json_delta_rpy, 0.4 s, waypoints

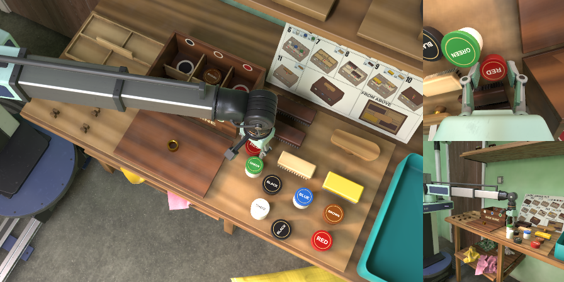R 858 268 32, 0 0 -100, -96 27 0, 50. Base. Camera 988 -167 1236, -18 31 -93, 89 46 -2

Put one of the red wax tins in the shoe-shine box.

{"arm": {"position": {"x": -6.8, "y": 8.9, "z": 115.2}, "rotation": {"roll": 0.0, "pitch": -0.2, "yaw": -1.5}, "grip": 0.38}}
